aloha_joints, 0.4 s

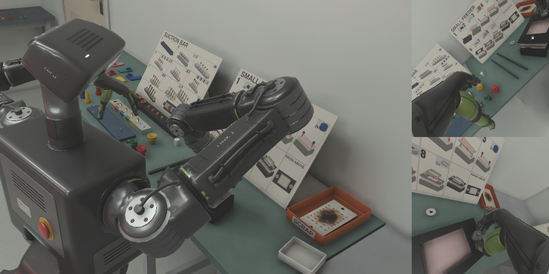R joints 122 15 -116 121 88 -91 145, 396 -86 907, 0 0 -100, 69 -72 0, 17, tips 9 30 124, 24 63 125, 6 62 124, -10 40 60, -21 39 55. L joints 98 91 -80 126 94 -69 11, 379 329 967, 0 0 -100, -90 43 0, 96, tips 15 9 124, 21 -103 125, 4 -102 125, -12 -103 122, -28 -102 104. Torso joints 320. Base. Camera -315 -624 1563, 66 56 -50, 67 -74 5
[1.717, 1.590, -1.394, 2.202, 1.635, -1.201, 0.200, 1.00, 0.015, 0.009, 0.124, 0.021, -0.103, 0.125, 0.004, -0.102, 0.125, -0.012, -0.103, 0.122, -0.028, -0.102, 0.104, 2.133, 0.264, -2.029, 2.110, 1.533, -1.587, 2.536, 0.18, 0.009, 0.030, 0.124, 0.024, 0.063, 0.125, 0.006, 0.062, 0.124, -0.010, 0.040, 0.060, -0.021, 0.039, 0.055, 0.320, 0.000, 0.000, 0.000]

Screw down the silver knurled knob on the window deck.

[1.717, 1.589, -1.394, 2.202, 1.634, -1.200, 0.201, 1.00, 0.015, 0.009, 0.124, 0.021, -0.103, 0.125, 0.004, -0.102, 0.125, -0.012, -0.103, 0.122, -0.028, -0.103, 0.104, 2.111, 0.217, -2.021, 2.013, 1.650, -1.659, 2.678, 0.05, 0.020, 0.038, 0.122, 0.023, 0.060, 0.124, 0.006, 0.061, 0.124, -0.010, 0.041, 0.057, -0.021, 0.041, 0.051, 0.320, 0.000, 0.000, 0.000]
